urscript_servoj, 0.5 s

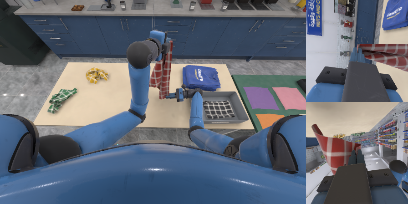R joints 15 14 74 72 -100 85, 519 -114 165, 5 95 -30, -100 6 0, 6. L joints -31 36 134 -3 -98 -86, 550 -60 590, 83 -46 -31, -29 10 -95, 3. Torso joints 760. Base. Head 0 62. Camera 95 0 867, 47 0 -88, 0 -100 0
servoj([0.2543, 0.2469, 1.2851, 1.2570, -1.7473, 1.4755]) # right
rq_move(237) # right
servoj([-0.5484, 0.6279, 2.3443, -0.0440, -1.7129, -1.5079]) # left
rq_move(247) # left
set_torso([0.760])
set_base([0.000, 0.000, 0.0000])
set_head([0.0018, 1.0827])

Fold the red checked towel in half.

servoj([0.2537, 0.2236, 1.4210, 1.1913, -1.7189, 1.5154]) # right
rq_move(255) # right
servoj([-0.4966, 0.6219, 2.3733, -0.0336, -1.7363, -1.5099]) # left
rq_move(242) # left
set_base([0.000, 0.000, 0.0001])
